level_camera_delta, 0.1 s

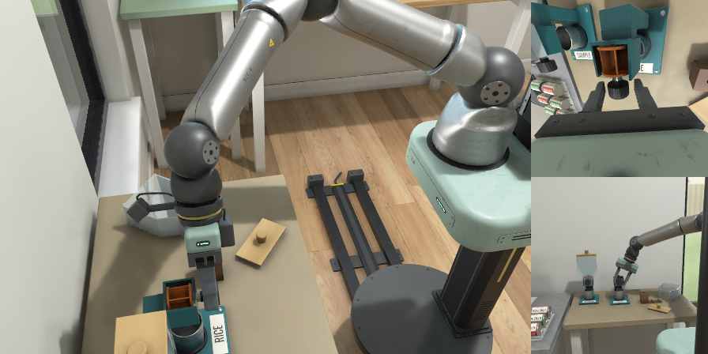R -92 624 433, 7 91 -41, -16 42 89, 48. Camera 752, -1 67 74, 100 1 0

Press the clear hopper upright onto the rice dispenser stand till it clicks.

R500500500500500501500
